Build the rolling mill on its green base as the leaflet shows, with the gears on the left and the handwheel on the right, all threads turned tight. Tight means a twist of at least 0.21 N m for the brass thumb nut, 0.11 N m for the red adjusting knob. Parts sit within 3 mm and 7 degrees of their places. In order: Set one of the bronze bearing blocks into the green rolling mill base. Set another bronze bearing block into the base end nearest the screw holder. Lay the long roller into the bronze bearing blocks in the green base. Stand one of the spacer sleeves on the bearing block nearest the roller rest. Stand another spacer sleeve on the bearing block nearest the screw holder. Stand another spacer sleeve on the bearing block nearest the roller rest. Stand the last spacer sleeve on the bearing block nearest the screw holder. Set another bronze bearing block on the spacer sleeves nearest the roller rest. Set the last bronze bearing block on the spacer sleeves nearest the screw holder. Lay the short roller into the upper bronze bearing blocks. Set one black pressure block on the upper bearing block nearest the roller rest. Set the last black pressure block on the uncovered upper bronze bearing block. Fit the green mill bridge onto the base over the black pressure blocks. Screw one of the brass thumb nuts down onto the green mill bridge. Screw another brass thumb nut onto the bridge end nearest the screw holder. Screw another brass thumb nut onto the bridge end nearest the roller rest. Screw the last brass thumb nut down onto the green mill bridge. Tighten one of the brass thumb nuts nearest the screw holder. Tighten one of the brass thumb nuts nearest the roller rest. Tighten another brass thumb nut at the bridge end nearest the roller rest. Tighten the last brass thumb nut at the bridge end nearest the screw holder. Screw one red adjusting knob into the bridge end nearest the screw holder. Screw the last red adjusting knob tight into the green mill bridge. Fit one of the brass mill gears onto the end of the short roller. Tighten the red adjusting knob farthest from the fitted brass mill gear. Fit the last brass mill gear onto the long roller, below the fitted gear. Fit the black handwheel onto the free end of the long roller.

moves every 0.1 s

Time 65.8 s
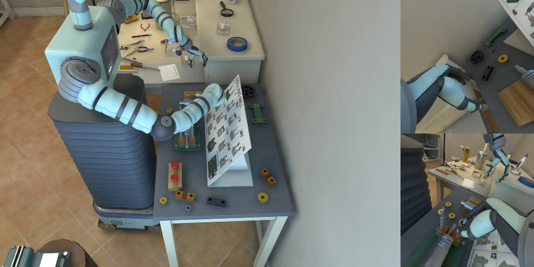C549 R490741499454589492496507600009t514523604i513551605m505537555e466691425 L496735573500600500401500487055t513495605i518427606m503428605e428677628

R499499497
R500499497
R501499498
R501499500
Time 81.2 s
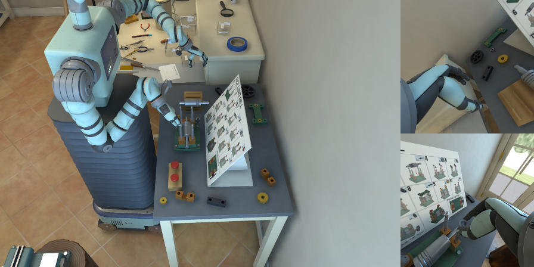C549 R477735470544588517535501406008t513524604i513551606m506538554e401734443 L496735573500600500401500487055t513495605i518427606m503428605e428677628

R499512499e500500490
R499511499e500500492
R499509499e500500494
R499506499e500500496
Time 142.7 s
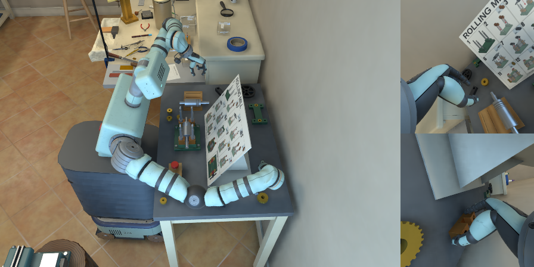C549 R571772429541590514469500595067t512503605i519574608m501591605e494752393 L497721537500600500401500488017t513481605i513440605m505464562e461699605

Rt501485498i499510498m502499501
Ri499511497
Rt500494499i500509498
Rt500499500i500506498
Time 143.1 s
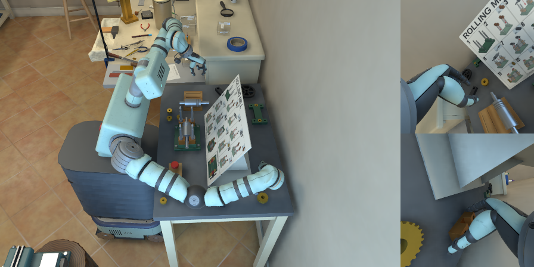C549 R571772429541590514469500595081t513488603i518584606m503590605e494752393 L497721537500600500401500488017t513481605i513440605m505464562e461699605

Ri500505498
hold
hold
hold
hold
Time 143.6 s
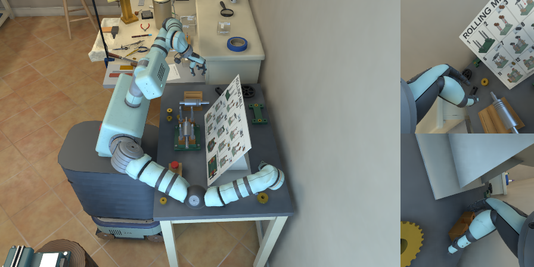C549 R571772429541590514469500595081t513489603i518589604m503590606e494752393 L497721537500600500401500488017t513481605i513440605m505464562e461699605

R498483500
R498468500
R499471500
R499482500
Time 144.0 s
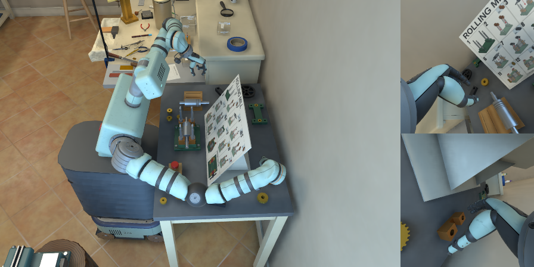C549 R571764429541590514469500595081t513489603i518589604m503590606e495747393 L497721537500600500401500488017t513481605i513440605m505464562e461699605

R499494500
R499502499
hold
R498499500
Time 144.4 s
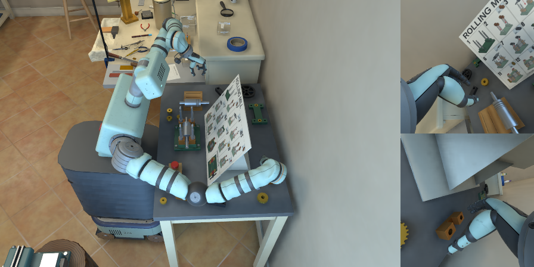C549 R571763428541590514469499595081t513489603i518589604m503590606e496747393 L497721537499600500401499488017t513481605i513440605m505464562e461699605

hold
hold
R500508504500506500500
R502517508500512499500
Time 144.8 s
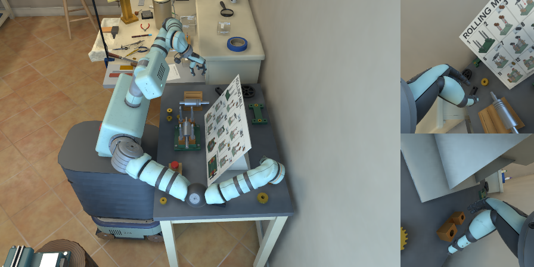C549 R571764429541590512473500596081t513489603i518589604m503590606e495748393 L497721537500600500401500488017t513481605i513440605m505464562e461699605

R501518506500510499500
R499515502500504500500
R498510499
R499505499
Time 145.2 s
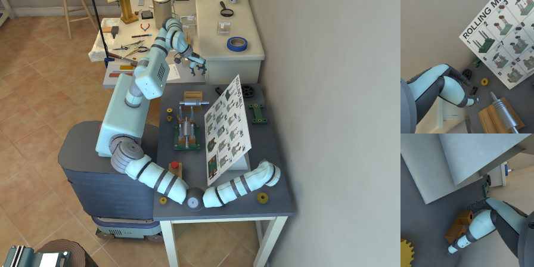C549 R572772431543590508482500598081t513489603i518589604m503590606e493754392 L497721537500600500401500488017t513481605i513440605m505464562e461699605

R499501500
hold
hold
Rt500503501i500494501m500497499
Rt500505501i500491501m500495499
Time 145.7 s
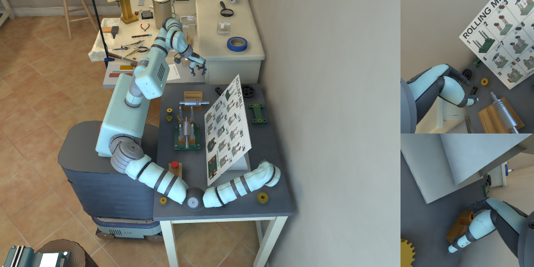C549 R572772431543590508482500598081t513490603i518585605m503588605e493755392 L497721537500600500401500488017t513481605i513440605m505464562e461699605

Ri500492501
Rt500504501i500498501m500494501
Rt500501500m500494500
Rm500494500
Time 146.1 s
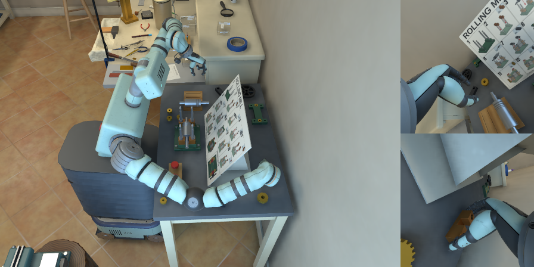C549 R572772431543590508482500598077t513493604i518583605m503582605e493755392 L497721537500600500401500488017t513481605i513440605m505464562e461699605

Rt500502501i500499500m501500500
Rt500513502i500493501m500498500
Rt500525502i499486501m500494500
Rt501532501i499481501m500490500
Rt501528500i499480501m500489500
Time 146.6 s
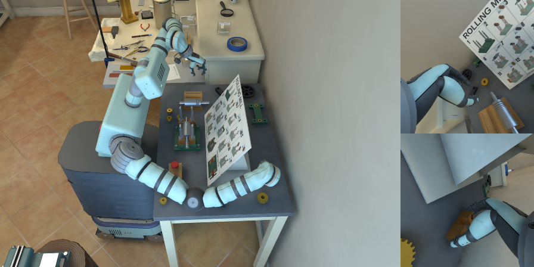C549 R572772431543590508482500598071t513498605i518581606m503582605e493755392 L497721537500600500401500488017t513481605i513440605m505464562e461699605

hold
hold
R494485492501502500500t501526500 L513496507504499505500
R489472482503504500500 L525494516507499509500
R483468470505508500500 L513496526504499504500
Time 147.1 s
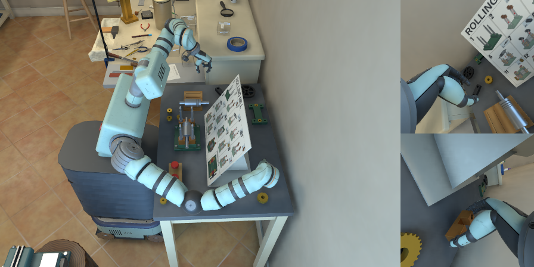C549 R569765425543590509486497599071t514498605i517581606m503581605e491753388 L504720542491599505401492487017t513481605i513440605m505464562e464699604

R475467459507511500500 L494499534500500497500
R468466455509513500500 L485500533497500494500
R465469456510515501500 L486500526497500495500
R463473458511517502500 L491500517497501497500
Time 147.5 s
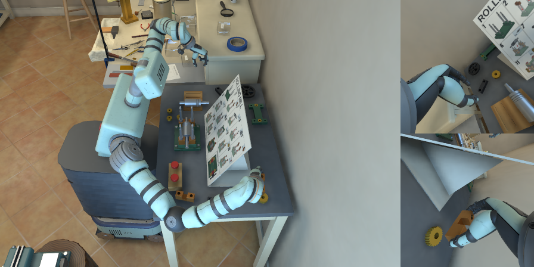C549 R556752406545589511508484598071t514498605i517581606m503581605e477752371 L499720555498600501401499488017t513481605i513440605m505464562e445705612

R460474463512520503500 L495500510498501498500
R453474474513524505500e447499467 L497499505499500499500
R446474487513527506500t499527500e443497471
R444474502511527507500
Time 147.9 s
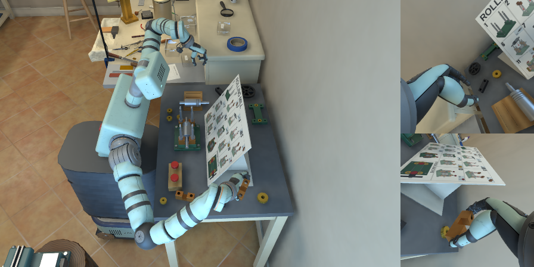C549 R534742396543590511545468583071t513498605i517581606m503581605e453751355 L498721556500600500401500488017t513481605i513440605m505464562e439706613

R445475515509526509500
R448475524506524511500 L499499502
R451474529503521513500e477457492
R453474531501519516500
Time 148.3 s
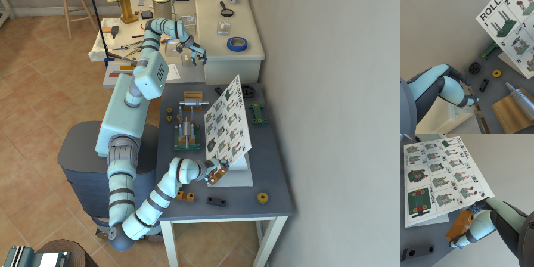C549 R512732407529595504576474559071t513498605i517581606m503581605e436737349 L498721557500600500401500488017t513481605i513440605m505464562e439706613

R455474531500517517500 L499499500
R460475530500515516500
R466477527500512515500
R473481521500509513500
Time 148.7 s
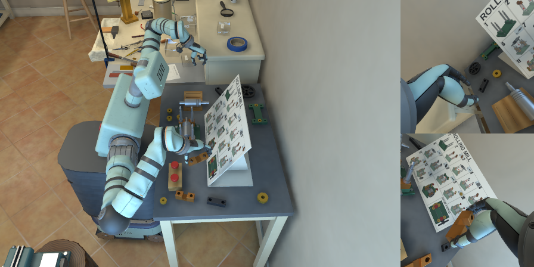C549 R495723419507600499591494542071t513498605i517581606m503581605e434713352 L498721557500600500401500488017t513481605i513440605m505464562e439706613

R480485515500507509500
R489490508500504505500
hold
R498497500
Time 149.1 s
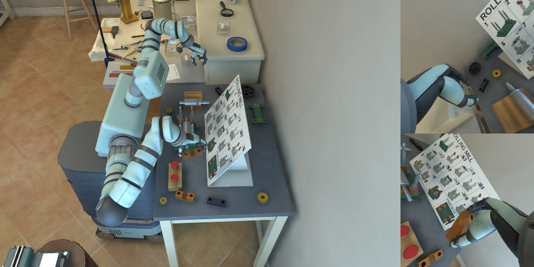C549 R491721422500600499593500537071t512498605i517581606m503581605e434705355 L498721557500600500401500488017t513481605i513440605m505464562e439706613

hold
hold
R498494500 L498495501e500496499
R497490500e496489501 L497490501e497489499
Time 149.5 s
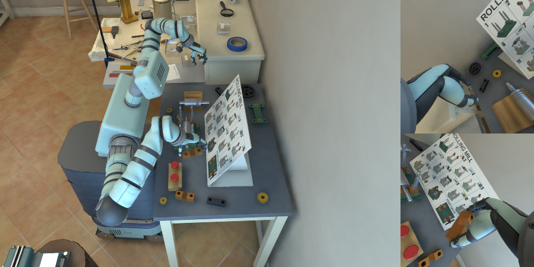C549 R491719422500600499593500537071t512498605i517581606m503581605e433705355 L498720557500600500401500488017t513481605i513440605m505464562e438706613

R497485500e492481502 L497486500e495482499
R497481500500500499500e490474502 L497482499500500499500e493476499
R497478501e487469503 L497479500e494472499
R497475500e486464505 L498476500e496471499
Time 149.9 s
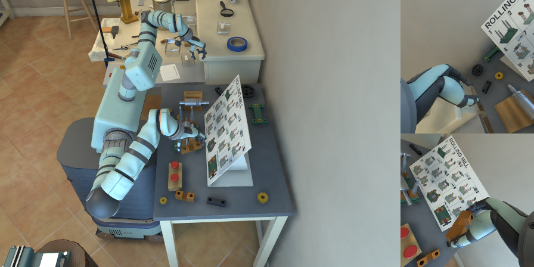C549 R490712422501600499593499537071t512498605i517581606m503581605e429694356 L497712557500600500401500488017t513481605i513440605m505464562e435696612

R498472500e486462506 L498473500e499472499
R499473500e486463506 L499475500e500475500
R499477500e487465506 L499478500e499476500
R499478500e487466506 L499480500e499477500
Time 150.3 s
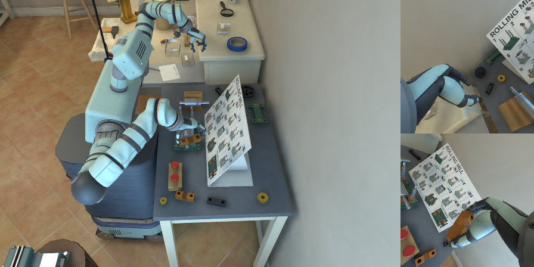C549 R490701422501600499593500537071t512498605i517581606m503581605e423678358 L497702557500600500401500488017t513481605i513440605m505464562e434684612

R499480500e487466506 L499481501e498478500
R498479500e488466507 L499480500e499478500
R498477500e488464508 L499478500e501478500
R499479500e488464508 L499479500e500478500
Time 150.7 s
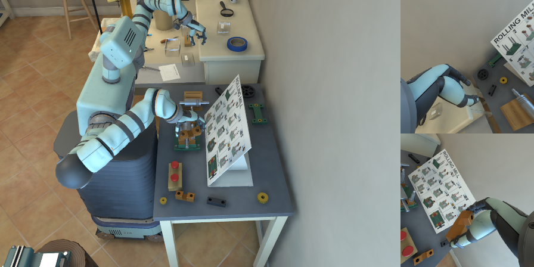C549 R490693422501600499593500537071t512498605i517581606m503581605e417663361 L497693557500600500401500488017t513481605i513440605m505464562e433674612

R499478500e490465508 L499480500e501480500
R499478500e490466508 L499480500e501480500
R499480500e491467508 L499481500e500480500
R499479500t500526500i500480501e492467508 L499479500e501480500
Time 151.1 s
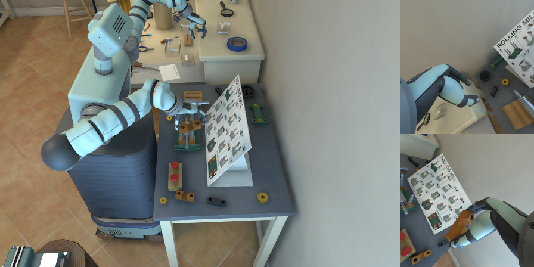C549 R490684422501600499593500537071t512498605i517581606m503581605e413648365 L497684557500600500401500488017t513481605i513440605m505464562e433664612

R499477500e492466509 L500477500e501480499
R499478500e493468508 L499479500e501480499
R499479500e495470508 L499480500e500481500
R499478500e495471508 L499479500e501481499
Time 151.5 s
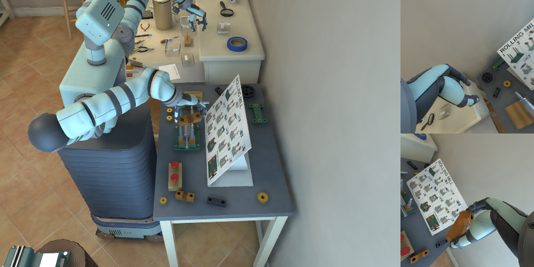C549 R490674422501600499593500537071t512498605i518581606m503581605e410634368 L498674557500600500401500488017t513481605i513440605m505464562e433655612

R499478500e496473507 L499479500e501482499
R499480500e497474506 L500481500e501482499
R499479500e497474506 L500481500e501481499
R499478500e498474506 L499480500e501481499
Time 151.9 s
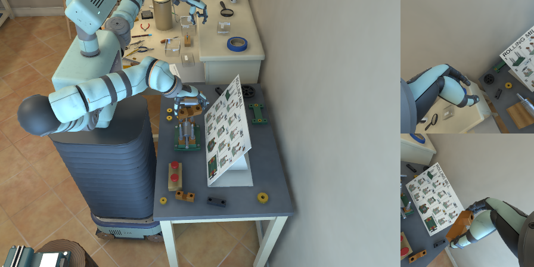C549 R491665422501600499593500537071t512498605i518581606m503581605e408622371 L498666557500600500401500488017t513481605i513440605m505464562e433647612

R499479500e498474506 L499480500500500500500e500481499
R499479500e499475506 L499480500e500481499
R499480500500500500500e499476505 L499480500e501481499
R500480500e500476505 L499481500e500481499
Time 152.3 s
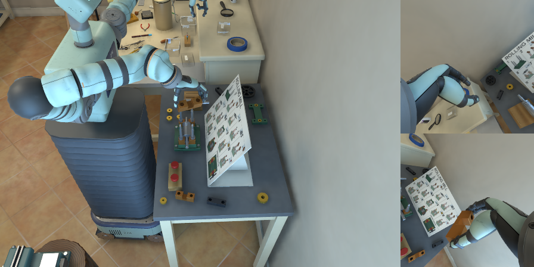C549 R491657422500600499593500537071t512498605i518581606m503581605e407611373 L498657557500600500401500488017t513481605i513440605m505464562e432638611

R500483500e500477504 L499484500e500482500
R499487500500500500500t502526501m500489500e500480503 L500488500500500500500e500485500
R499491499e501488502 L499493500e500490500
L499496500
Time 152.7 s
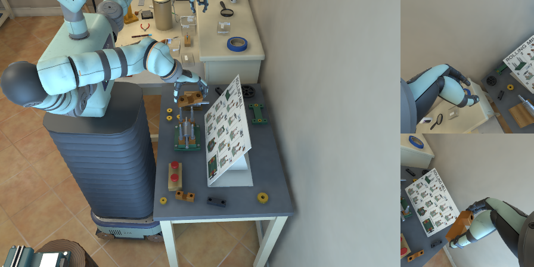C549 R491653422500600499593500537071t513498605i518581606m503581606e407602375 L498654557500600500401500488017t513481605i513440605m505464562e432632611

L499498500500500500500
R499497500
hold
hold
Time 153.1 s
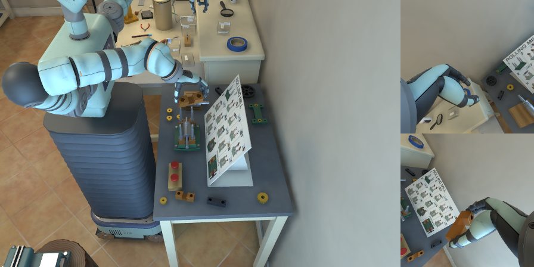C549 R491653422500600499593500537071t513498605i518581606m503581606e407602375 L499654557499600500401499488017t513481605i513440605m505464562e432632611

R493508493508497495500 L498497500
R487521487517493490500
R479528485519486487500
R473530485516479485500e482620448
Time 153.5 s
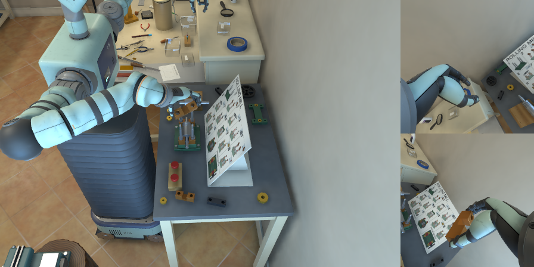C549 R487662419512597519587480546071t513498605i518581606m503581606e402626356 L499654557499600500401499488017t513481605i513440605m505464562e432632611

R469526492508472482500e483618471
R465520500498467479500e485594493
R466514512489464479500
R471510521483464480500
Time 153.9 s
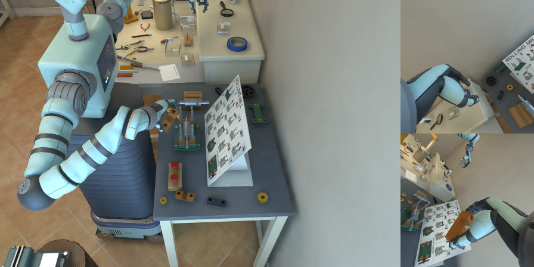C549 R472673419530591529539461583071t513497605i518580606m503581606e396668350 L498653556499600500401499488017t513481605i513440605m505464562e432632611

R477509528481464482500
R483511532481463485500
R490513538482462488500e550482503
R495514544483461491500e571490512
